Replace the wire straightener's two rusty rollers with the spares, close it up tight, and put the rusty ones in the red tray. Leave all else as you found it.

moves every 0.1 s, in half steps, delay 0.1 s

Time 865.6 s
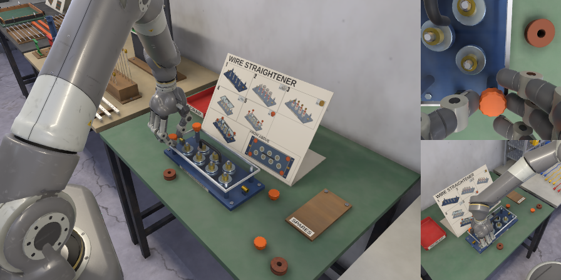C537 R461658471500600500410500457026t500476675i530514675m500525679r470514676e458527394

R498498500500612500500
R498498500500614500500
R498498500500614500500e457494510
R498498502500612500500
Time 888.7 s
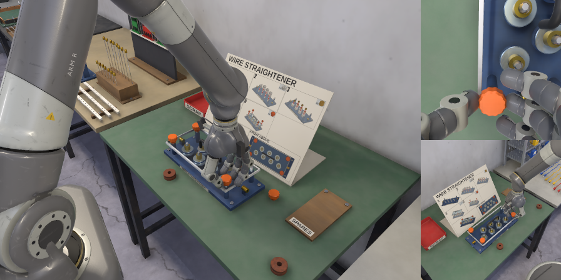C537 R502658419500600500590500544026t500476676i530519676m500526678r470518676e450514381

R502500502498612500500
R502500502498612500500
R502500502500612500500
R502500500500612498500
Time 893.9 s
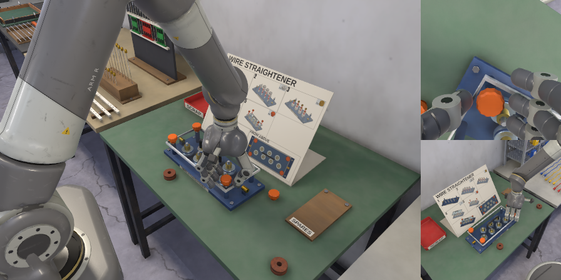C537 R503658419500600500402500520040t500467676i530530678m500531679r470530678e467513366

R500500500500386500500
R500500500500394500500
R500500502500434500500
hold
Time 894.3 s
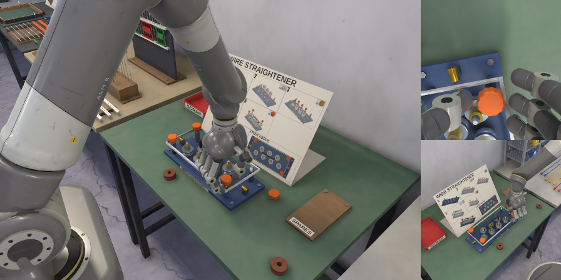C537 R503658419500600500413500450040t500467676i530530678m500531679r470530678e473514361

R500500500500498500500
hold
Rt500505500i500496500m500495500r500495500
Rt500512500i500488500m500488500r500488500
Rt500504499i500498499m500498499r500498499
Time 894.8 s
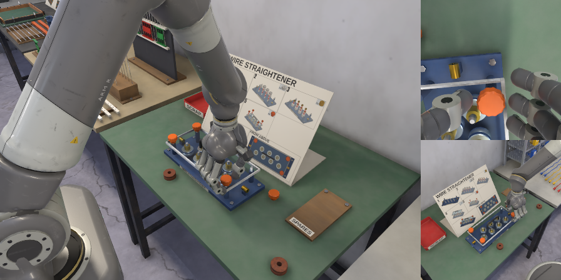C537 R503658419500600500414500449036t500469676i530529678m500529679r470528678e473514361

Rt500503500i500498500m500497500r500498500
Rt500502499i500499500m500497499r500499500
Rt500507498i500495500m500494499r500495500
Rt500511497i500493499m500492498r500493499
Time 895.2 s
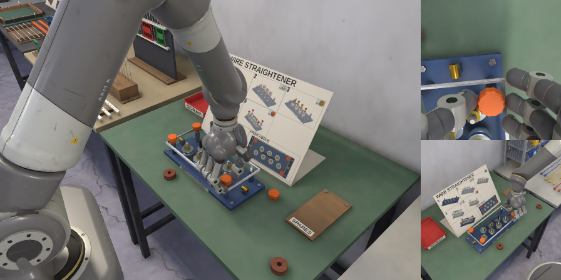C537 R503658419500600500414500449029t500473676i530524678m500525679r470524678e473514361

Rt500513496i500494498m500492498r500494498
R498498500500506500500
R498498498500532500500t500512496i500497499m500490497r500497499
R498498498500560500500
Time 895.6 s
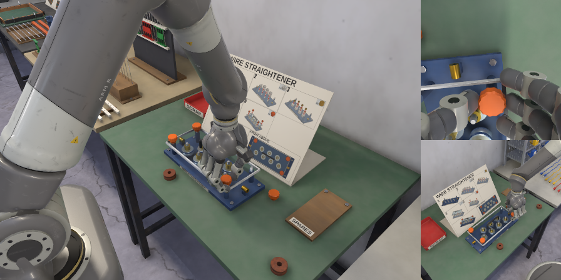C537 R503658419500600500411500454027t500475676i530517676m500525679r470517676e472514362

R498498498500586500500
R498498498500606500500e470494525
R496498500500612500500
R496498500500614500500
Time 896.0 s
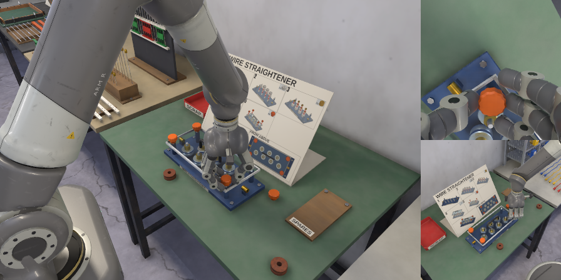C537 R503658419500600500402500520026t500475676i530516676m500525679r470516676e467513367

R498498500500614500500
R496498500500612500500
R498498500500612498500
R498498502500612500500
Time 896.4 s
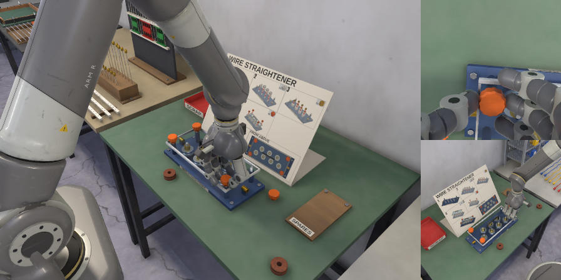C537 R503658419500600500451500587026t500475676i530516676m500525679r470516676e462513371

R498498502500614500500e469500529
R498498502500614500500
R498498502500612498500
R500498502500612500500
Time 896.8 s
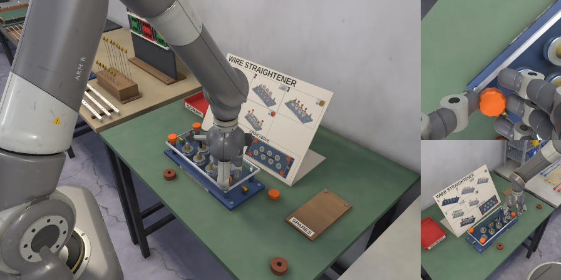C537 R503658419500600500535500594026t500476676i530516676m500525679r470516676e455513377

R500498502500612500500
R500498502498612500500
R500498502498612500500
R502498502500612500500e463512532
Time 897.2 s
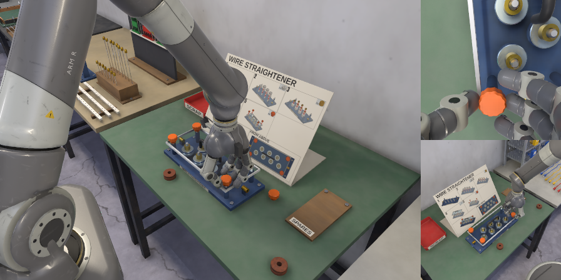C537 R502658419499600500594501534026t500476676i530516676m500526679r470516676e449514383

R502498500500612498500
R502498500500612498500
R502498500500610500500
R502498498500610500500
